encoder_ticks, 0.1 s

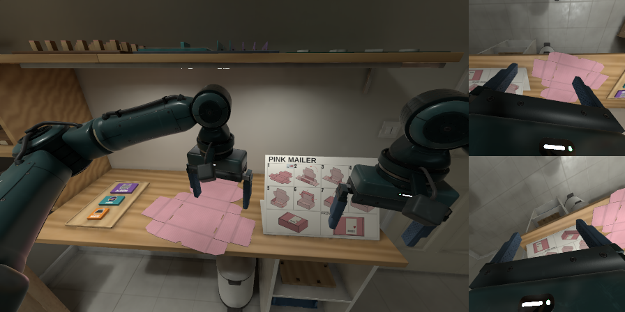R joints 98 41 -75 114 100 -104 74, 399 -142 303, 7 0 -100, -1 100 0, 110. L joints 99 43 -76 114 100 -104 73, 400 152 301, 8 0 -100, 0 100 0, 110. Torso joints 468. Base. Head 18 27. Camera 117 28 566, 85 27 -46, 31 -95 0
3167,2510,1191,3339,3189,859,2892,110,3174,2533,1179,3350,3185,866,2881,110,468,0,0,2048,2251,2359

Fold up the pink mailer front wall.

3167,2508,1191,3338,3189,859,2892,110,3174,2533,1179,3349,3185,867,2880,110,468,10,33,2047,2251,2359
